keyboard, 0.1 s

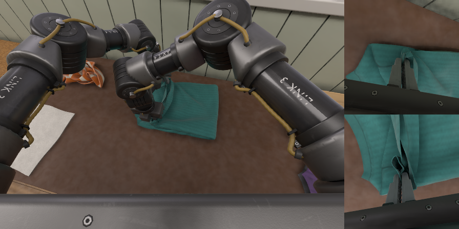R -79 567 352, 9 97 22, 97 -4 -24, 4. L -29 568 559, 29 94 18, 94 -24 -26, 4. Base. Head 0 57. Camera 616, 0 84 54, 100 0 0

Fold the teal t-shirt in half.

L> x4
